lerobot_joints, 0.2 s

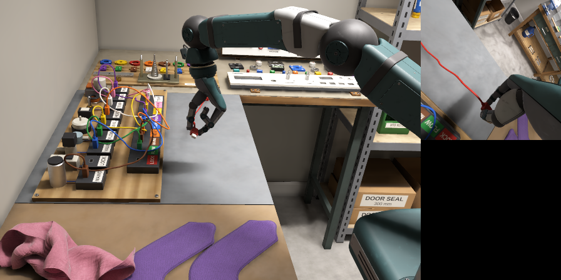R joints -45 58 46 89 130, 497 465 123, -19 46 -87, -1 -88 -47, 5, tips 16 32 124, 16 61 125, 7 44 64. Torso joints 625. Base. Camera -416 524 608, 87 -9 -49, -7 -100 6
{"j1.pos": -45.3, "j2.pos": 57.7, "j3.pos": 46.3, "j4.pos": 89.2, "j5.pos": 129.7, "grip.pos": 6, "thumb_x.pos": 15.8, "thumb_y.pos": 32.3, "thumb_z.pos": 123.9, "index_x.pos": 15.8, "index_y.pos": 60.9, "index_z.pos": 125.4, "middle_x.pos": 6.8, "middle_y.pos": 44.3, "middle_z.pos": 63.8, "t1.pos": 625.4, "forward.pos": 0.0, "left.pos": 0.0, "turn_left.pos": 0.0}

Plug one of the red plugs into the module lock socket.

{"j1.pos": -45.1, "j2.pos": 58.2, "j3.pos": 45.5, "j4.pos": 89.6, "j5.pos": 129.6, "grip.pos": 0, "thumb_x.pos": 16.4, "thumb_y.pos": 38.7, "thumb_z.pos": 122.1, "index_x.pos": 16.7, "index_y.pos": 54.3, "index_z.pos": 123.5, "middle_x.pos": 6.8, "middle_y.pos": 44.3, "middle_z.pos": 63.9, "t1.pos": 625.4, "forward.pos": -35.1, "left.pos": 0.0, "turn_left.pos": 0.0}
